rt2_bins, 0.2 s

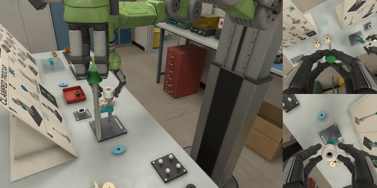R 561 -33 1028, 0 0 -100, 89 -45 0, 42, tips 18 -29 146, 18 29 146, -18 28 147, -18 -29 147. L 673 206 1227, 0 0 -100, -43 -90 0, 1, tips 19 10 145, 18 -7 145, -18 -5 145, -18 6 146. Base. Camera 770 550 1389, -44 -74 -52, -87 49 4

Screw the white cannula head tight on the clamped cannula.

0 128 127 128 128 128 128 207 128 137 128 128 119 128 128 119 128 128 137 128 128 128 128 128 128 128 255 128 128 128 128 128 128 128 128 128 128 128 128 128 128 128
